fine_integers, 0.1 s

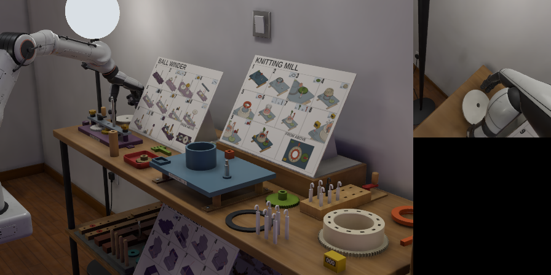R 742 338 32, -1 -1 -100, 98 18 -1, 112, tips 21 0 177, 34 134 178, 9 134 178, -14 57 93, -30 55 84. Base. Camera -296 -1737 638, 54 79 -30, 82 -57 -2
74177,33817,3159,20112,24108,-188,11239,2125,47,17716,3357,13427,17832,881,13406,17799,-1417,5705,9282,-3026,5550,8389,0,0,0

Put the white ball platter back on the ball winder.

74215,33834,2223,20115,24103,-175,10664,2090,208,17728,3359,13274,17832,931,13245,17799,-1425,5702,9276,-2982,5552,8448,-5,-4,-5
